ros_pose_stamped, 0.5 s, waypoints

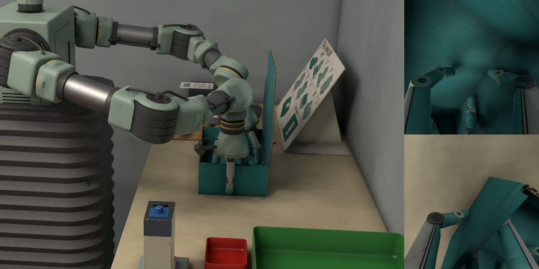R 544 -131 21, 0 0 -100, 1 100 0, 3, tips 0 -15 144, 5 5 142, -4 5 141. L 597 37 36, 26 0 -97, 49 86 13, 70, tips 0 43 147, 37 -21 146, -37 -22 146. Base. Camera 515 -1665 707, -3 94 -34, 100 4 3
right_pose: {position: {x: 0.5439, y: -0.1307, z: 0.0210}, orientation: {x: 0.003, y: 1.000, z: -0.002, w: 0.001}}
right_gripper: {position: 0.0031}
right_thumb: {thumb_x: 0.0000, thumb_y: -0.0145, thumb_z: 0.1439}
right_index: {index_x: 0.0053, index_y: 0.0051, index_z: 0.1417}
right_middle: {middle_x: -0.0045, middle_y: 0.0052, middle_z: 0.1411}
left_pose: {position: {x: 0.5965, y: 0.0371, z: 0.0356}, orientation: {x: 0.262, y: 0.956, z: 0.032, w: 0.126}}
left_gripper: {position: 0.0696}
left_thumb: {thumb_x: 0.0000, thumb_y: 0.0426, thumb_z: 0.1465}
left_index: {index_x: 0.0373, index_y: -0.0213, index_z: 0.1462}
left_middle: {middle_x: -0.0369, middle_y: -0.0216, middle_z: 0.1464}
base: {forward: 0.0000, left: 0.0000, turn_left: 0.000}

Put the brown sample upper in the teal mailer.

right_pose: {position: {x: 0.5432, y: -0.1303, z: 0.0387}, orientation: {x: 0.003, y: 1.000, z: -0.002, w: 0.001}}
right_gripper: {position: 0.0123}
right_thumb: {thumb_x: 0.0000, thumb_y: -0.0200, thumb_z: 0.1445}
right_index: {index_x: 0.0101, index_y: 0.0072, index_z: 0.1425}
right_middle: {middle_x: -0.0094, middle_y: 0.0074, middle_z: 0.1419}
left_pose: {position: {x: 0.5329, y: 0.0707, z: 0.1161}, orientation: {x: 0.277, y: 0.960, z: 0.013, w: 0.044}}
left_thumb: {thumb_x: 0.0000, thumb_y: 0.0425, thumb_z: 0.1469}
left_index: {index_x: 0.0369, index_y: -0.0211, index_z: 0.1463}
left_middle: {middle_x: -0.0372, middle_y: -0.0216, middle_z: 0.1463}
